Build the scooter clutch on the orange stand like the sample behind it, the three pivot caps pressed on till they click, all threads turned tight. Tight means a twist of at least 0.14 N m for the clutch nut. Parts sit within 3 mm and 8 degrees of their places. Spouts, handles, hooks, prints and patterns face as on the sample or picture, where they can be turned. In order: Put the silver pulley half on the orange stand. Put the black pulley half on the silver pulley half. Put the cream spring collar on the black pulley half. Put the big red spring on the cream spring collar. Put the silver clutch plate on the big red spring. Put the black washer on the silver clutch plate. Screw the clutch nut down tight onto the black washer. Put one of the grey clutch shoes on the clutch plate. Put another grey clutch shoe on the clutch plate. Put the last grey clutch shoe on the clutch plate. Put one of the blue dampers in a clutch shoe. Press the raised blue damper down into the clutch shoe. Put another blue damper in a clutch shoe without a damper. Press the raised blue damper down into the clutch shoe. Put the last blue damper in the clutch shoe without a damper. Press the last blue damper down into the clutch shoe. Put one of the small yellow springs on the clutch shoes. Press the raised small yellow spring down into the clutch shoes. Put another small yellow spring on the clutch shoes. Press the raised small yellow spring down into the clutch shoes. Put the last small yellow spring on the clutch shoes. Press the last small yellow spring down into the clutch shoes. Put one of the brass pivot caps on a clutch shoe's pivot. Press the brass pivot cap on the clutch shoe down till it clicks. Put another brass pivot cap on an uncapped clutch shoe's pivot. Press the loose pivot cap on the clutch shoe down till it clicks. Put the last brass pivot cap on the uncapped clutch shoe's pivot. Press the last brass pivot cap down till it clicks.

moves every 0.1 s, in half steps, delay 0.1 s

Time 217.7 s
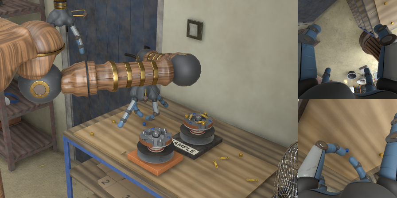C525 R501711647500600498430501571021t500480663i646500658m500520663r353500657e531614551 L405644699500600500586500449195t500610679i610500679m500390679r390500679e303589688

hold
hold
R501504497
R501510497503500501500
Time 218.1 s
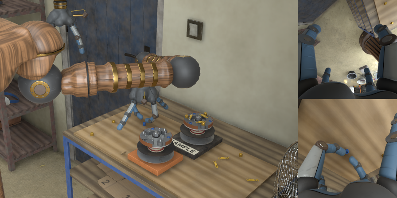C525 R501712647501600499430501571021t500480663i646500658m500520663r353500657e531615551 L405644699500600500586500449195t500610679i610500679m500390679r390500679e303589688

R501516497
R501520497
R501518497
R500510500
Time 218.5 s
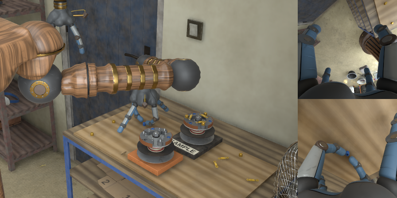C525 R502717647500600500430500571021t500480663i646500658m500520663r353500657e531618550 L405644699500600500586500449195t500610679i610500679m500390679r390500679e303589688

R497504499
R497500499
hold
Rt500503500m500497500
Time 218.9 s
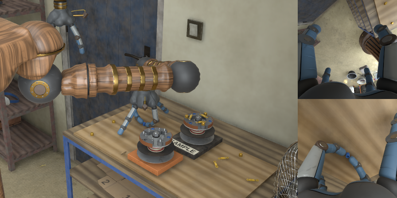C525 R502718647500600500430500571021t500480663i646500658m500520663r353500657e531619550 L405644699500600500586500449195t500610679i610500679m500390679r390500679e303589688

Rt500505500m500495500
Rt500505500
Rt500505500m500495500
Rt500505500m500495500
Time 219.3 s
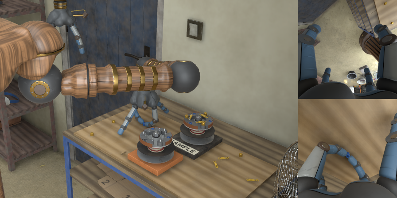C525 R502718647500600500430500571011t500485663i646500658m500515663r353500657e531619550 L405644699500600500586500449195t500610679i610500679m500390679r390500679e303589688

Rt500501500m500499500
Rt500502497i499500501m500495496r503500502
Rt500505495i495500504m500491492r506500505
Rt500507493i491500508m500488490r507500506
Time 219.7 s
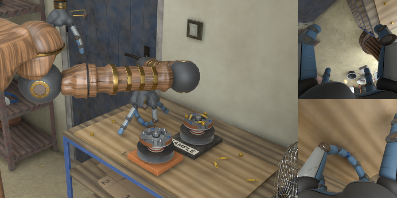C525 R502718647500600500430500571009t500486663i646500658m500514663r355500659e531618550 L405644699500600500586500449195t500610679i610500679m500390679r390500679e303589688

Rt500507495m500489492r508500506
Ri492500506r508500506
Ri492500506r508500506
Ri492500506r508500505
